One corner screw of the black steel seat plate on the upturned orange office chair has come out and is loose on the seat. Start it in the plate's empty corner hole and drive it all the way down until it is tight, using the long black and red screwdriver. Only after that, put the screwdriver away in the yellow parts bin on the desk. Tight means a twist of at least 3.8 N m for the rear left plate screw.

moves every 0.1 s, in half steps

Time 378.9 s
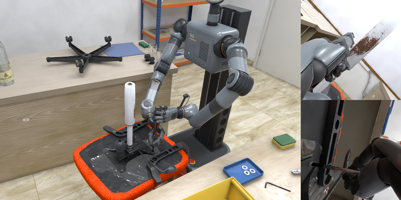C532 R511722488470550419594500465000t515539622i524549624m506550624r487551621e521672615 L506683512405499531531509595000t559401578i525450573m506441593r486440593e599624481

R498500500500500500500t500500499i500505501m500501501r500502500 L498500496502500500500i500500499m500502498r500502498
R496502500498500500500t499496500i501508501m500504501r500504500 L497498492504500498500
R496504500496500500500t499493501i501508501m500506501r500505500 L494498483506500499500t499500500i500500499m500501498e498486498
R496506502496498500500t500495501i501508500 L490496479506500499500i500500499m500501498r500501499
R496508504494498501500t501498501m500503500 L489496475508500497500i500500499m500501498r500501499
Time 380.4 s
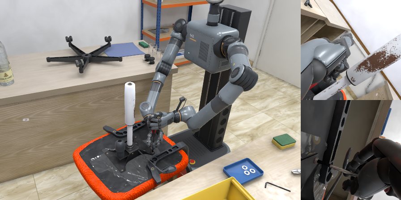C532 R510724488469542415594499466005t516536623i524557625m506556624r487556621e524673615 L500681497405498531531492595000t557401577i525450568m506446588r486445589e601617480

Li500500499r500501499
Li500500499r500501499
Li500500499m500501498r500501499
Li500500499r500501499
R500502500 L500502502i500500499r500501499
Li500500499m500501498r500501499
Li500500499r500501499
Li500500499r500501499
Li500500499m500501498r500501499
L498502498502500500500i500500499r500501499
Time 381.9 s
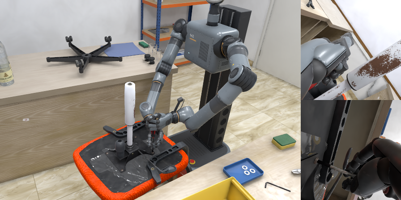C532 R510724488469542415594499466004t517537624i524556625m506556624r487556621e524673615 L498682494404498528528490595000t557401577i525450565m506449584r486449585e600618481

Lt507503502i501481535m500475524r499481517
Lt508503502i502474534m500470522r498480515
Lt506503501i502472521r499485509
L500498500m500486505r499488505
Li501492502
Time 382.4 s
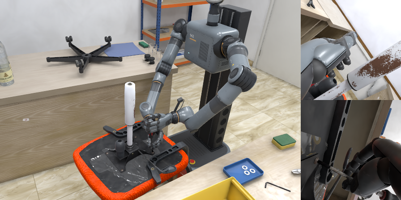C532 R510724488469542415594499466004t517537624i524556625m506556624r487556621e524673615 L498682494404498528528490595000t566405579i527422604m506418610r485426604e600618481

hold
L504500498502496500500r500499500
L512504499502488500500
L516506504502482500500
L517508510502482500500
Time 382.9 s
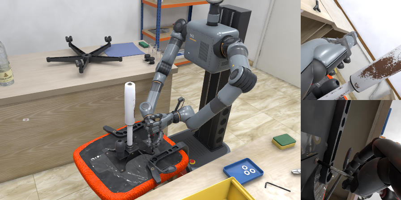C532 R510724488469542415594499466004t517537624i524556625m506556624r487556621e524673615 L500682494402497521521488597000t567405579i527419605m506415611r484421606e600620481

L513508510500482500500
L505510507500484500500
L499510506498486500500
L500510504498488500500
L500506504498492502500
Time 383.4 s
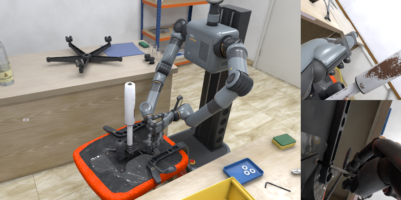C532 R510724488469542415594499466004t517537624i524556625m506556624r487556621e524673615 L501685495400498508508489599000t567405579i527419605m506415611r484421606e598625482

hold
L500500500500500500500
L500500500
hold
hold
L492500503496500500500i499513493m500515492r501513492
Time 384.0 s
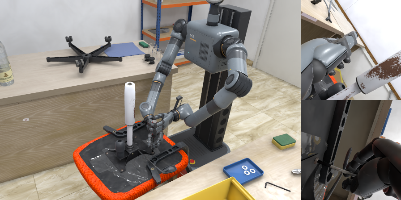C532 R510724488469542415594499466004t517537624i524556625m506556624r487556621e524673615 L501685495400498506506490599000t567405579i527419605m506415611r484421606e598626482

L485500504494500499500e481502504
L489500505i499512493m500513492r501513492
L496500502498500500500i499510491m500511490r501511491
Li499509491m500510490r501510490
Li500508490m500509490r500499501
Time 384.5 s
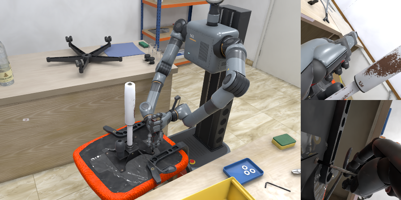C532 R510724488469542415594499466004t517537624i524556625m506556624r487556621e524673615 L499686496400498506506493600000t567405579i526438591m506436596r486441592e595626482

Li500506490m500508489
Li500500501m500507489
Li500499502m500505493
Lt499499499i500495513m500503500r500499501
Lt497496498i502473526m500493524r499490510
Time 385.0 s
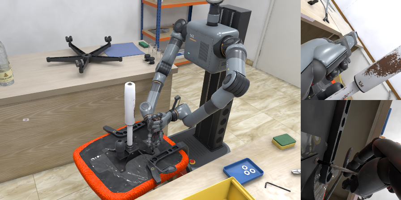C532 R510724488469542415594499466004t517537624i524556625m506556624r487556621e524673615 L499686496400498506506493600000t566405579i526441590m506446584r485436597e595626482

Lt495494496i505439522m500452539r497468520
Lt497496497i507429503m500415523r495442513
Lt494495497i506445485m500413493r494435492
Li503476486m500450482r496456484
Lt496497499m500485489r498483490
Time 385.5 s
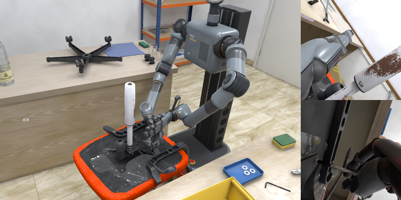C532 R510724488469542415594499466004t517537624i524556625m506556624r487556621e524673615 L499686496400498506506493600020t561399575i532364603m506359612r480370609e595626482

Lt500502502i498518512m500503503r500497498
Lt502511511i493567514m500544520r502521514
Lt496521519i492592482m500593501r507575511
Lt482529523i495572450m500598456r508598473
Lt477525517m500560439r505573446
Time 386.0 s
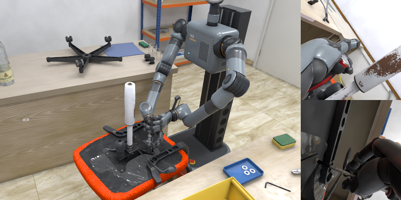C532 R510724488469542415594499466004t517537624i524556625m506556624r487556621e524673615 L499686496400498506506493600000t561413589i525444603m506424622r484412620e595626482

Lt482519510i500505473m500516456r502529449
Lt488522502i501501475m500501477r500505473
Lt487529500i501499473m500499477r500503473
Lt486529500i501497472m500497476r500502472
Lt485529500i501495471m500496475r499501470
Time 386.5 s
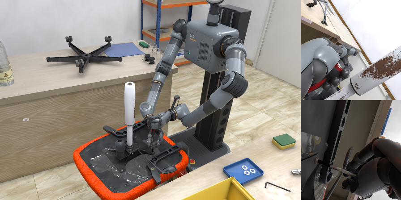C532 R510724488469542415594499466004t517537624i524556625m506556624r487556621e524673615 L498684496400494504504494600000t547417598i524458586m506461584r487460584e594627483

L506514501501506490500t484528500i501494470m500495474r499500469
L488516501495506487500t486527500i501495469m500495475r499498468
L471516503489506487500t485526500i501495469m500493473r499498468
L478516501494506485500t484525500i501495468m500492473r499497468
Lt484527499m500493475r499496469
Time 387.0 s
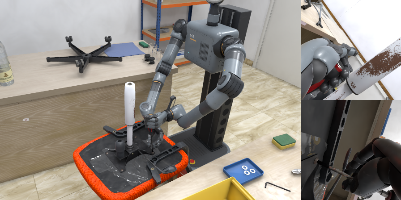C532 R510724488469542415594499466004t517536624i524556625m506556624r487556621e524673615 L493684496400495502502501600000t547417599i524460584m506465580r488465576e590629484

Li501496469r499493470
Rt500502499 Lt486531501i501496468m500492474r499494470
Lt494543521r499491470
Lt494537525i502489466m500488472r498489473
L510518497501504488500t496515515i501488487m500491489
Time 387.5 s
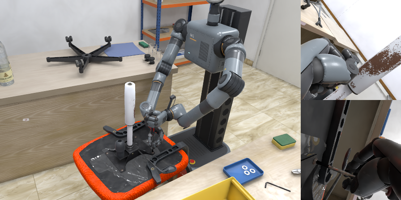C532 R510724489469542415594499466003t517537623i524556625m506556624r487556621e524673615 L493683496400496504504501600000t539424586i523473570m506468563r488469559e591628484

R494504497t500499500 L500518500503506494500t497507512i502485489m500490490
L499516508502516500500t498506513i502482490m500489492
L505514513503526506500t497506509i502485492m500488493r499489489
L509512513505534509500t497510511i501487493m500488494
L508512515507540509500i501490492m500488494r499489490
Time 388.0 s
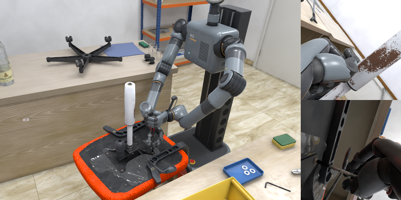C532 R510724488469542415594499466003t517537623i524556625m506556624r487556621e524673615 L494683497401496514514502599000t541422590i523469571m506467563r488469559e592626483

L508512517507544507500i501490492m500489494
R498502500 L510512517507546507500m500490493r499490490
L512512516507546505500i501489493m500490493r499490489
L513514514508540501500i501488491m500490493e508492497
L509514507506526501500i502487491e508504499
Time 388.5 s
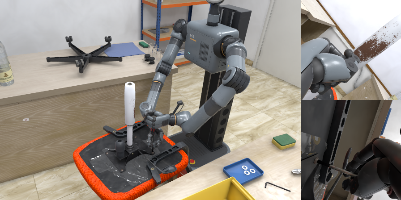C532 R510724488469542415594499466004t517537623i524556625m506556624r487556621e524673615 L496683502411493545545502589000t541423591i523469571m506464568r487467561e595621482

L505514505506514501500i502485490m500491492r499491489
Li502484490m500491492
L504514502i502483490r499491490
L506514503506510501500i502482490
L507512507506522501500r499491490
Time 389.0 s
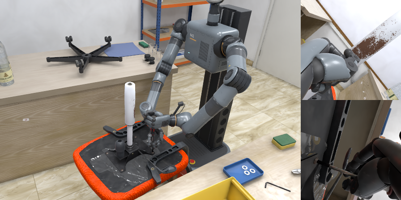C532 R510724488469542415594499466004t517537623i524556625m506556624r487556621e524673614 L496683503413493549549502587000t541422591i524468572m506463569r487466562e595621482

L511510511506534499500
L515510512506542499500i502482490
L515510512506544499500i502482491e492494501
L515512512504544498500e488500503
L517512510504542498500r499493487
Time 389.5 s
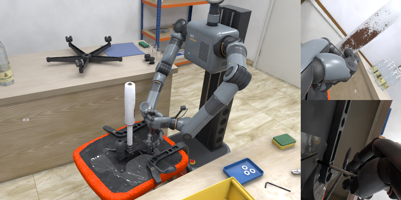C532 R510724488469542415594499466004t517537623i524556625m506556624r487556621e524673615 L499683506431493573573502569000t541422590i524467572m506460572r487464565e594617481

L513510508504530498500i502482491
hold
L504510502m500495488r499494485
hold
L504510502506514499500m500496487r499494484
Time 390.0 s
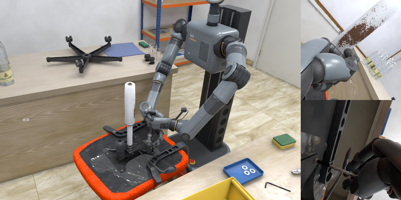C532 R510724488469542415594499466004t517537623i524556625m506556624r487556621e524673615 L501683507438494578578502562000t541421590i524467572m506460571r487463565e593616482

L509510505506526499500i502482492e485510504
L515510508504540498500m500496486e481508506
L519512508504546496500m500496486r499494483e471506509
L519510508504548496500m500496486
L519510506504550496500m500496485
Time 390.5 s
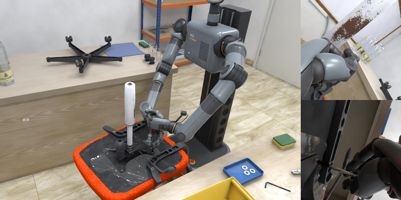C532 R510724488469542415594499466004t517537623i524556625m506556624r487556621e524673614 L504683509458494591591502542000t541421590i524467573m506460571r487463566e590616483

L519510506504548496500r499495482
L516510504504534496500i502485492e473516511
L508510501504520496500i501490492m500496485r499494482e487514507
Li501491492
Li501492492m500497484
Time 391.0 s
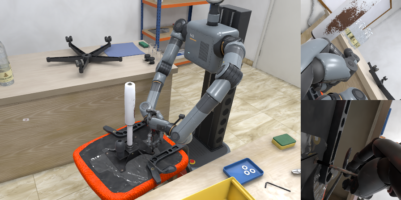C532 R510724488469542415594499466004t517537623i524556625m506556624r487556621e524673615 L507683510476493597597501525000t541422591i524467572m506461570r487463566e586617484

L504510500t496513511r499494481
Lm500497484
L506512501498514498500t496512510
L508514501494518497500t496512509i501491493m500497484r499494481
L510514501492526497500t496512508r499494480
L512514501493532495500i501490494m500496484
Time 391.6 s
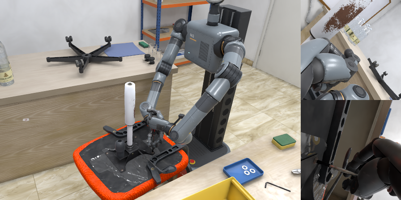C532 R510724488469542415594499466004t517537623i524556625m506556624r487556621e524673615 L508684511481497598598501519000t541423591i524468573m506461569r487464566e585617484

L514514498492536497500t497513508i501490495m500496484r499494480
L515514496494538499500t497513508
L510512497496528498500t497513507i501490496
Lt498513507
L506512497498514498500t498512506i501489497m500497483
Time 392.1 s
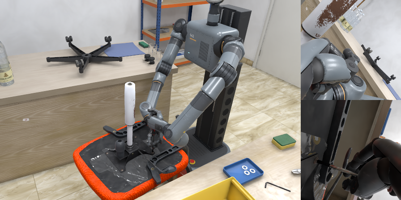C532 R510724488469542415594499466004t517537623i524556625m506556624r487556621e524673615 L510684511496501600600501504000t541424588i524467573m506461569r487467562e581617486

Lt498511504i501490497r499491484
Lt498507503i501495499r499491485
L506510497498514498500t499503503i500498499
L511510495500526498500t501502504i500498497m500497482
L515508494502540496500t498502505i500499496r499491485
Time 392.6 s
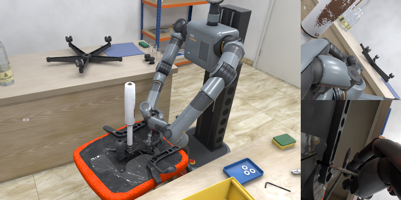C532 R510724488469542415594499466004t517537623i524556625m506556624r487556621e524673614 L511684511500501600600501500000t540436596i525458570m506460570r487466563e580618486

L517508496500546496500t500501503i500499494
L519510496500546496500t499501502i500499493
L519508496500546496500t499500502i500499493r499491485
L515508496500540498500t499500502i500499495r499490486
L508508499502528500500t499500502i500499494m500495485r499490486
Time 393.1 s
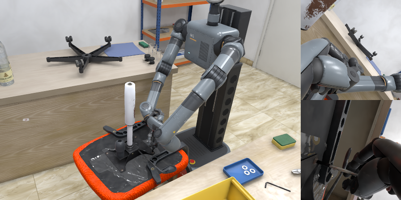C532 R510724488469542415594499466004t517537623i524556625m506556625r487556621e524673615 L516685509529501596596500471000t539438601i525458566m506461567r487467561e572625492

L506506501502518500500t498498501r499490486
Lt498498501i500499494
R500502498 Lt498497501i500499493r499490487
Lt498496500
Lt498495499
Lt498494497r499490488
Lm500495486
Lt498493496
L502506504t498493495i500498493r499490488
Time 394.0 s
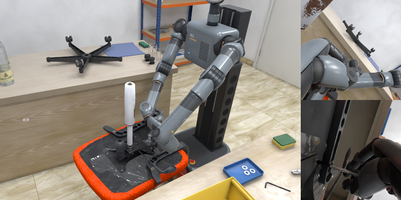C532 R510724488469542415594499466004t517537623i524556625m506556624r487556621e524673615 L516685509531501595595499469000t537438605i525458565m506460567r487467562e571625492

L497506506504502500500
L493504505504490500500t498492494r499490489
L490502501506480501500t498492494
L485502494510474501500t498492493i500499493
R498500500 L481500490510472499500
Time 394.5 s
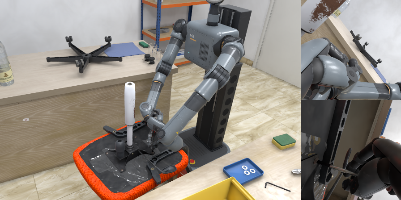C532 R510724488469542415594499466004t517537623i524556625m506556624r487556621e524673615 L513684509515499599599500485000t537437603i525458565m506461566r487468561e576622489

L482500486510474499500i500498493
L484498486510482499500t498492494m500494488
L489498487510488501500i500498493
L493500491i500497493
L496502498502498502500
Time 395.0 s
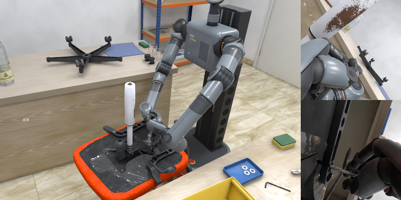C532 R510724488469542415594499466004t517537623i524556625m506556624r487556621e524673615 L509683506499492600600498501000t537436602i525458565m506462566r488468560e579622487

Lt498493494m500494489r499488492
L500502500i501497492
Lt501500500i500499500m500499499r500495498
Lt504499500i500501509m500501501
Lt517487494i500483541m500495530r500498511
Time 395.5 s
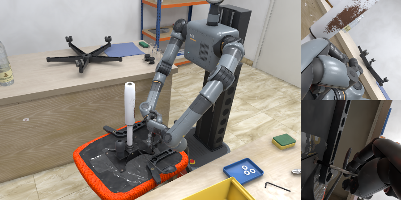C532 R510724488469542415594499466004t517537623i524556625m506556625r487556621e524673615 L509683506499492600600498501000t539438603i525459567m506462568r488468562e579622487

Lt522475485i504437552m500455557r499477547
Lt517467476i508405526m500396540r494425555
Lt504471477i508414491m500392505r491394525
Lr492414494
Lt495492494i502487489
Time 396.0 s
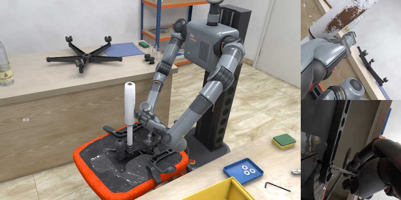C532 R510724488469542415594499466004t517537623i524556625m506556625r487556621e524673615 L509683505499492600600499501026t563401576i533361601m506355609r480371610e579623487

Li500503501m500497497
Lt501500501i497526513m500517511r501506504
Lt504503503i495547511m500543515r503528511
Lt504504503i495550500m500553507r504548507
Lt501502502i497532495m500543497r504546498
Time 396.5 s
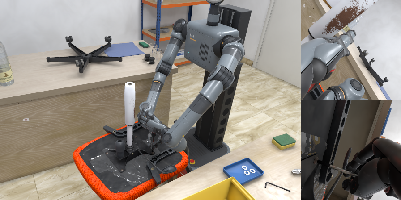C532 R510724488469542415594499466004t517537623i524556625m506556624r487556621e524673615 L509683506499493600600499501000t565402577i528405611m506391619r482391614e579622487

Lt500501501r503530491
Lt501502501i500505498m500509496
L500502502m500505497
L500502500t501502502
R502500502 L499500490506496499500i500500499
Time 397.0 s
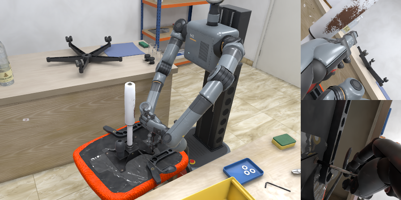C532 R510724488469542415594499466004t517537623i524556625m506556624r487556621e524673615 L509683505499492600600499501000t567405579i527419605m506415611r484421605e579623487

R504500504 L499496478506490497500
R503500506 L501496472506484497500
R501500506 L503496470504478496500t499500500
R502500504 L503498478502468496500
L501500488501458494500t500499499
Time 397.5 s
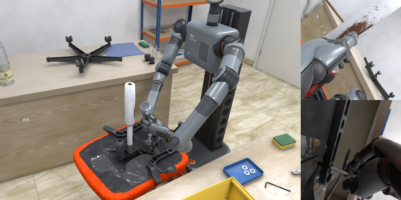C532 R510724489469543415594499466004t517537623i524557625m506556624r487556621e524674616 L508682499481488597598496519000t567406580i527419605m506415611r484421605e585621484

L498502496499452494500e548464482
R500500502 L492500499499450494500
L488500501499452494500
L488502499498452496500
L488500497498450496500
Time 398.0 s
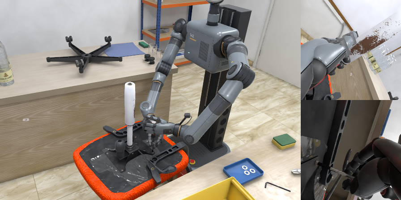C532 R510724490469542415594499466004t517537623i524557625m506556624r487556621e524674616 L505683497440491579580491560000t567405579i527419605m506415611r484421605e599615481

L490500497499452494500
L488500497498452496500
L488500497498452496500
L491502495500450496500e510526501
L491500493498450496500
